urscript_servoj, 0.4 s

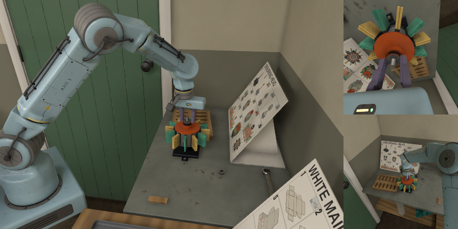R joints 31 37 31 95 -39 63 -46, 584 -100 143, 1 0 -100, -59 81 0, 30. Torso joints 480. Camera 63 -749 606, 52 71 -47, 81 -59 -1
servoj([0.5453, 0.6419, 0.5324, 1.6635, -0.6786, 1.0949, -0.7963])
rq_move(147)
set_torso([0.480])

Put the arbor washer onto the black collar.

servoj([0.5449, 0.6433, 0.5318, 1.6643, -0.6788, 1.0926, -0.7948])
rq_move(111)
